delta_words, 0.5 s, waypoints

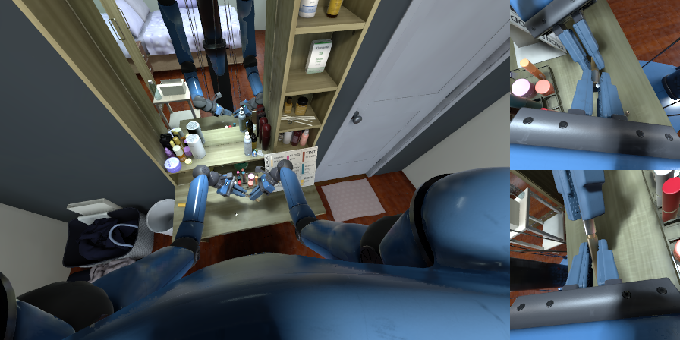R -13 807 349, -69 61 -40, -18 39 90, 13. L -61 774 353, 76 64 -12, -26 13 -96, 13. Base. Camera 893, 0 85 53, 100 0 0

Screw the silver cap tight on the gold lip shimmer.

R right 1 up 2 near 1 tipaway 0 close 13 L down 1 tipnear 47 ccw 40 tipleft 8 close 13 B500500500
